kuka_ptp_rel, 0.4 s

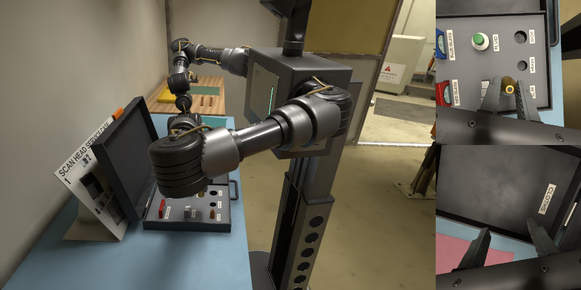R joints 96 48 -121 134 -59 -11 63, 353 -268 116, -4 15 -99, 95 30 0, 58. L joints 84 21 -100 126 -64 -7 72, 343 56 131, -16 -30 -94, -87 49 0, 23. Torso joints 851. Base. Camera 458 786 697, -20 -86 -47, -98 21 3

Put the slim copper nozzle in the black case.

R: PTP_REL {A1 2.92, A2 13.15, A3 -2.47, A4 -6.86, A5 -3.07, A6 3.28, A7 -18.61}
L: PTP_REL {A1 -5.57, A2 -4.92, A3 -3.50, A4 -2.12, A5 0.43, A6 -3.93, A7 -9.13}
L: GRIP(0.0)
SET_torso({t1 3.2})
